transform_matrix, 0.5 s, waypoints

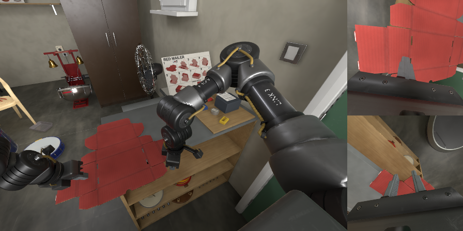R 432 -185 905, 16 -2 -99, -82 55 -15, 35. L 528 146 905, 28 -34 -90, -20 -93 30, 0. Base. Camera 128 -36 1419, 71 -35 -62, -44 -90 0
right matrix: -0.544 -0.824 0.159 0.432 -0.836 0.548 -0.022 -0.185 -0.069 -0.145 -0.987 0.905; gripper: 0.035
left matrix: 0.940 -0.197 0.277 0.528 -0.095 -0.935 -0.343 0.146 0.327 0.296 -0.897 0.905; gripper: 0.000
base: 0.000 0.000 0.000

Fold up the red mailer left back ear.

right matrix: -0.810 -0.532 0.247 0.506 -0.542 0.840 0.031 -0.085 -0.224 -0.109 -0.969 0.896; gripper: 0.061
left matrix: 0.999 -0.044 0.025 0.641 -0.010 -0.645 -0.764 0.198 0.050 0.763 -0.644 0.894
